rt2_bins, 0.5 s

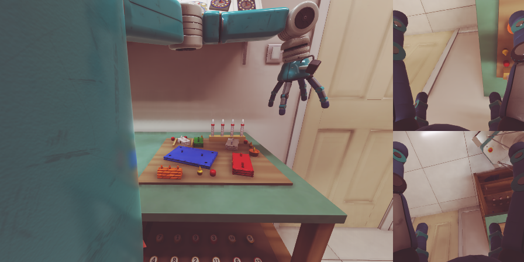R 274 -389 1248, 0 0 -100, 0 100 0, 126, tips 0 -73 123, 72 0 123, 0 72 123, -72 0 123. L 605 288 1004, 25 -4 -97, -97 -5 -25, 126, tips 0 73 123, 73 0 123, 0 -73 123, -73 0 123. Base. Head 60 16. Camera 124 80 1036, 49 83 -27, 86 -51 0

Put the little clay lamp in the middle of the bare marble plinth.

0 128 128 128 128 128 128 0 128 128 128 128 128 128 128 128 128 128 128 128 90 184 104 136 171 161 0 128 128 128 128 128 128 128 128 128 128 128 128 128 128 128 128 128
